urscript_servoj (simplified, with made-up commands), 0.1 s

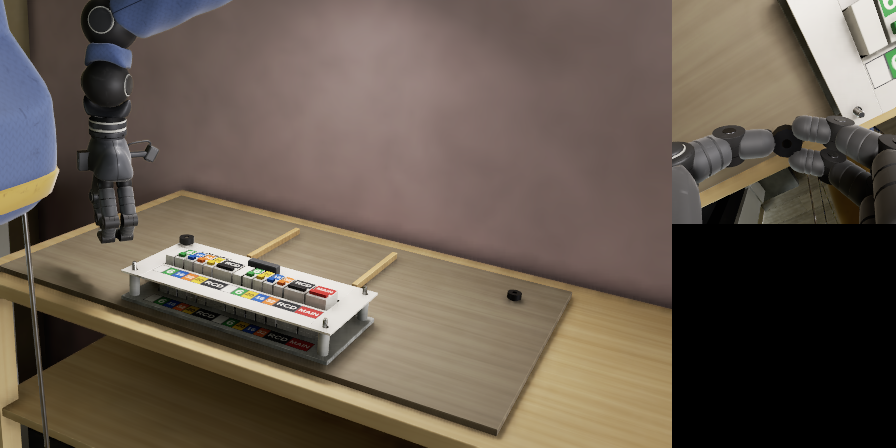R joints 96 14 -121 124 -62 -12 -36, 507 17 100, 1 1 -100, -62 -79 -1, 12, tips 0 -19 158, 15 16 159, -15 15 159. Torso joints 870. Base. Camera -533 -772 598, 89 32 -33, 37 -93 8
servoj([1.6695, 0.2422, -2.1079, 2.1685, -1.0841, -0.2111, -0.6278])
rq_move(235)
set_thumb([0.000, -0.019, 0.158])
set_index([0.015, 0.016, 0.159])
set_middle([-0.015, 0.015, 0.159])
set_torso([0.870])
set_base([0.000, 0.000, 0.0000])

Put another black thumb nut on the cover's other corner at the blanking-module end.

servoj([1.6907, 0.2911, -2.1555, 2.2493, -1.0597, -0.2447, -0.9402])
rq_move(255)
set_thumb([0.000, -0.009, 0.153])
set_index([0.015, 0.008, 0.156])
set_middle([-0.015, 0.007, 0.155])
set_torso([0.869])
set_base([0.000, 0.000, -0.0002])
